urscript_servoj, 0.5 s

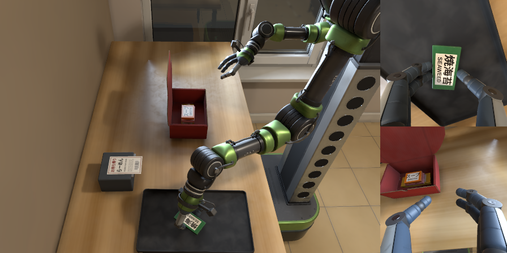R joints -4 -46 140 50 -53 66, 343 -139 148, 72 2 -70, -6 -99 -9, 47, tips 0 -33 145, 12 32 146, -12 32 147. L joints 28 9 88 -15 -61 -156, 517 480 20, -1 -1 -100, 66 75 -1, 47, tips 0 34 145, 12 -29 146, -12 -29 146. Torso joints 659. Base. Camera 568 948 928, -6 -69 -72, -100 5 3
servoj([-0.0684, -0.8062, 2.4406, 0.8713, -0.9306, 1.1458]) # right
rq_move(159) # right
set_thumb([0.000, -0.033, 0.145]) # right
set_index([0.012, 0.032, 0.146]) # right
set_middle([-0.012, 0.032, 0.147]) # right
servoj([0.4874, 0.1653, 1.5358, -0.2662, -1.0603, -2.7210]) # left
rq_move(161) # left
set_thumb([0.000, 0.034, 0.145]) # left
set_index([0.012, -0.029, 0.146]) # left
set_middle([-0.012, -0.029, 0.146]) # left
set_torso([0.659])
set_base([0.000, 0.000, 0.0000])

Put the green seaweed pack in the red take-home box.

servoj([-0.0690, -0.8059, 2.4410, 0.8704, -0.9306, 1.1471]) # right
servoj([0.4876, 0.1732, 1.6306, -0.2507, -1.1688, -2.7531]) # left
rq_move(193) # left
set_thumb([0.000, 0.030, 0.144]) # left
set_index([0.012, -0.026, 0.146]) # left
set_middle([-0.012, -0.026, 0.146]) # left
set_base([0.000, 0.000, -0.0002])
